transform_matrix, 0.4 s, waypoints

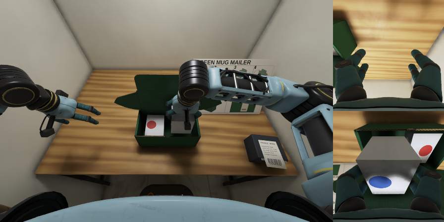R 400 -60 985, 26 0 -97, 1 100 0, 78, tips 18 -47 131, 19 47 131, -19 47 131, -19 -47 131. L 377 325 991, 27 -1 -96, 1 100 0, 96, tips 19 56 131, 19 -56 131, -19 -56 131, -19 56 131. Base. Head 0 54. Camera 126 1 1383, 58 0 -81, 0 -100 0
right matrix: -0.966 0.008 0.260 0.400 0.008 1.000 -0.002 -0.060 -0.260 0.000 -0.966 0.985; gripper: 0.078; thumb: 0.018 -0.047 0.131; index: 0.019 0.047 0.131; middle: -0.019 0.047 0.131; ring: -0.019 -0.047 0.131
left matrix: -0.964 0.012 0.265 0.377 0.011 1.000 -0.006 0.325 -0.265 -0.003 -0.964 0.991; gripper: 0.096; thumb: 0.019 0.056 0.131; index: 0.019 -0.056 0.131; middle: -0.019 -0.056 0.131; ring: -0.019 0.056 0.131
base: 0.000 0.000 0.000
head: -0.001 0.948

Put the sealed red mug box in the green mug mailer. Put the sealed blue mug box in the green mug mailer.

right matrix: -0.965 0.008 0.261 0.400 0.008 1.000 -0.001 -0.061 -0.261 0.001 -0.965 0.909; gripper: 0.063; thumb: 0.018 -0.039 0.131; index: 0.019 0.034 0.131; middle: -0.019 0.033 0.131; ring: -0.019 -0.034 0.131
left middle: -0.019 -0.057 0.131; ring: -0.019 0.057 0.131
head: 0.002 0.947
